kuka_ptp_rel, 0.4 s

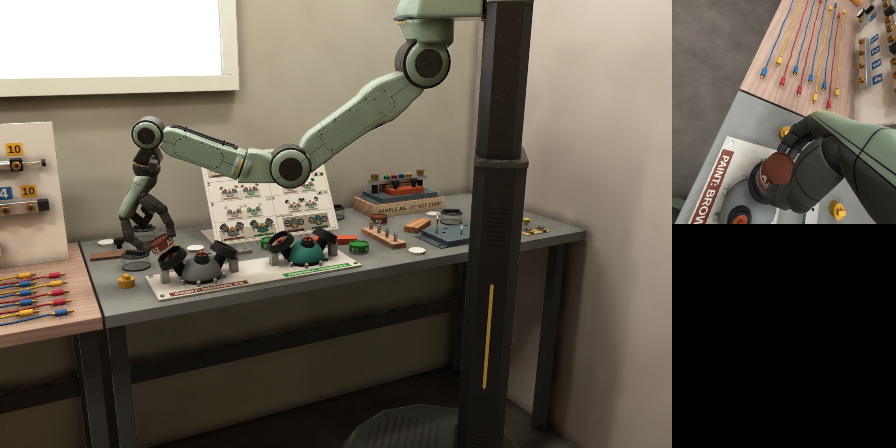R joints -21 48 63 -4 -102 -2, 693 238 118, -42 -23 -88, 83 30 -47, 50, tips 20 21 148, 31 90 150, 8 91 149, -13 52 67. Torso joints 630. Base. Camera -72 1547 568, 22 -94 -27, -97 -23 0

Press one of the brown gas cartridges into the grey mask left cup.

PTP_REL {A1 0.17, A2 -1.07, A3 0.53, A4 0.03, A5 0.55, A6 -0.12}
GRIP(35.5)
